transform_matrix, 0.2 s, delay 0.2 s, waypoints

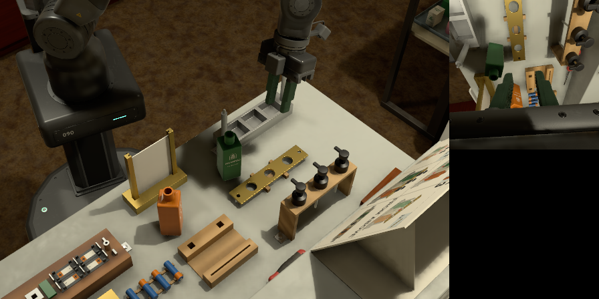R 449 337 234, 21 -24 -95, 94 31 13, 31. Camera 1202 -127 1128, -58 27 -77, 41 91 0
matrix: -0.268 0.941 0.208 0.449 0.918 0.314 -0.241 0.337 -0.292 0.126 -0.948 0.234; gripper: 0.031

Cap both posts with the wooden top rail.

matrix: -0.267 0.934 0.238 0.490 0.923 0.319 -0.216 0.426 -0.278 0.162 -0.947 0.198
